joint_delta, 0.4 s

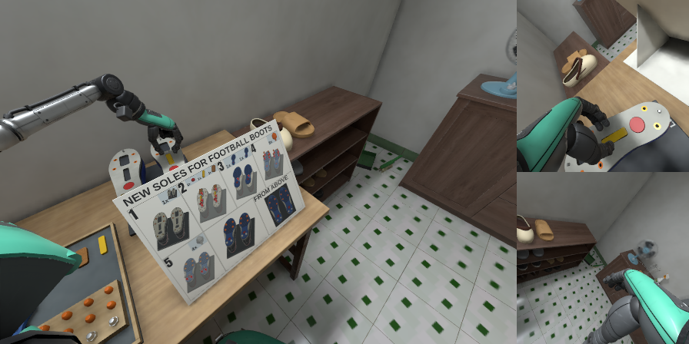R joints -2 128 36 88 117 -77 21, 480 -335 551, 0 0 -100, 100 0 0, 96, tips 15 -12 123, 21 106 124, 4 106 125, -13 107 122, -28 104 102. L joints 65 77 -59 77 102 -68 -42, 499 488 164, -14 10 -99, -80 58 17, 24, tips 15 -27 125, 23 -66 126, 6 -67 125, -10 -40 66, -21 -39 60. Torso joints 259. Base. Head 20 39. Camera 127 29 555, 66 27 -70, 34 -94 -4

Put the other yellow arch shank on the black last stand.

R499499499502499502501500 L638511325498543530491501t500500500i501499500r500500499l500500499 T502 B500500500
